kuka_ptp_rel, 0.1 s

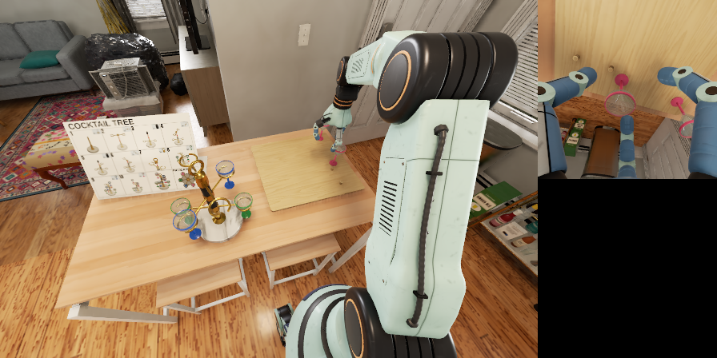R joints 20 30 81 3 63 -11, 527 -193 1061, 1 1 -100, 98 -19 1, 75, tips 0 -46 146, 39 23 146, -40 22 146. Torso joints 304. Base. Head -16 52. Camera 42 190 1550, 59 -17 -79, -27 -96 0

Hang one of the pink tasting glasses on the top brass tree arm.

PTP_REL {A1 1.49, A2 1.66, A3 -2.10, A4 0.12, A5 0.40, A6 -1.79}
GRIP(75.6)
